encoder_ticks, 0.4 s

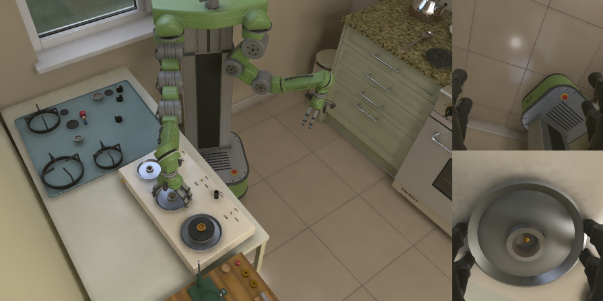R joints 6 69 5 37 124 143 58, 705 -264 882, 0 1 -100, 51 86 1, 122, tips 19 -71 147, 18 67 148, -18 67 147, -18 -70 146. L joints 65 -35 84 64 61 -149 127, 228 515 750, 0 0 -100, 66 -75 0, 126, tips 18 74 147, 18 -74 147, -18 -74 147, -18 74 147. Torso joints 549. Base. Camera 1660 -265 2235, -64 14 -75, 18 98 3
2120,2831,2099,2473,3458,3678,2705,122,19,-71,147,18,67,148,-18,67,147,-18,-70,146,2789,1650,3007,2775,2739,354,3497,126,18,74,147,18,-74,147,-18,-74,147,-18,74,147,549,0,0,2048

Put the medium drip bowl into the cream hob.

2120,2823,2106,2479,3453,3684,2700,126,19,-75,147,18,70,148,-18,71,147,-18,-73,146,2789,1650,3007,2774,2739,354,3497,126,18,74,147,18,-74,147,-18,-74,147,-18,74,147,549,0,0,2048
